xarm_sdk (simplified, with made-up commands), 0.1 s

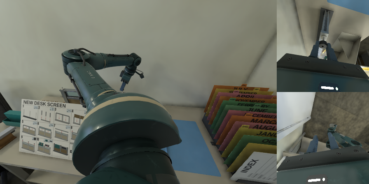R 276 -371 290, 0 0 -100, -96 -28 0, 34. L 47 696 264, -40 13 -91, -31 -95 0, 24. Base. Head 80 31. Camera 46 89 586, 16 85 -51, 98 -18 0
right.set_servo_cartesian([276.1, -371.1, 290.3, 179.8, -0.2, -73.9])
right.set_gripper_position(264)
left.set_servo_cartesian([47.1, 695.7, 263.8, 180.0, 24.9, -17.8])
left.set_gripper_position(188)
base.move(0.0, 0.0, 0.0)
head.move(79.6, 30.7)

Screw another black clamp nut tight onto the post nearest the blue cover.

left.set_servo_cartesian([47.3, 696.7, 258.8, 180.0, 24.9, -17.9])
left.set_gripper_position(118)
